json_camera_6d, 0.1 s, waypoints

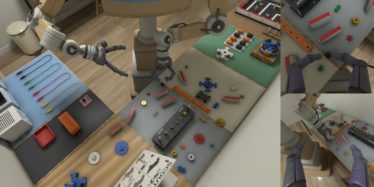R -75 -153 834, 86 12 49, 10 92 -38, 126, tips 0 -74 146, 0 74 147. L 127 -68 995, 6 86 50, -100 3 7, 26, tips 0 22 130, 0 -21 131. Base. Camera 865, -8 -52 -85
{"right": {"position": [-0.075, -0.153, 0.834], "rotation": [0.497, -0.379, -0.781, 0.096, 0.918, -0.384], "gripper": 0.126, "thumb": [0.000, -0.074, 0.146], "index": [0.000, 0.074, 0.147]}, "left": {"position": [0.127, -0.068, 0.995], "rotation": [-0.044, 0.502, -0.864, -0.997, 0.032, 0.069], "gripper": 0.026, "thumb": [0.000, 0.022, 0.130], "index": [0.000, -0.021, 0.131]}, "base": [0.000, 0.000, 0.000]}

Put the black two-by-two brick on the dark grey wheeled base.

{"right": {"position": [-0.075, -0.153, 0.834], "rotation": [0.498, -0.379, -0.780, 0.096, 0.918, -0.385], "gripper": 0.126, "thumb": [0.000, -0.074, 0.146], "index": [0.000, 0.074, 0.147]}, "left": {"position": [0.127, -0.066, 0.998], "rotation": [-0.044, 0.502, -0.864, -0.997, 0.032, 0.069], "gripper": 0.026, "thumb": [0.000, 0.022, 0.130], "index": [0.000, -0.021, 0.130]}, "base": [0.000, 0.001, 0.000]}
